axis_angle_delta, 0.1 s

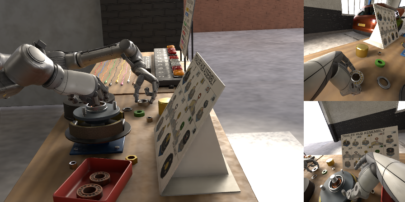R 594 -86 181, 1 71 -71, 100 -3 -1, 46, tips 12 8 134, 16 94 135, 7 47 80, -11 43 71. L 726 396 20, -23 -53 -82, -93 38 1, 31, tips 13 -18 134, 16 -82 136, 7 -47 80, -11 -43 71. Base. Camera 789 -1104 487, -2 95 -30, 100 1 -4

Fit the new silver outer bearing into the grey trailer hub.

right position: 0.0 0.0 0.0; gripper: 4.6; thumb: 0.0 0.0 0.0; index: 0.0 0.0 0.0; middle: 0.0 0.0 0.0; ring: 0.0 0.0 0.0
left position: 0.1 0.0 0.0; gripper: 1.6; thumb: -0.1 -0.4 -0.1; index: 0.1 1.1 -0.2; middle: 0.0 0.0 -0.3; ring: 0.0 0.0 -0.3
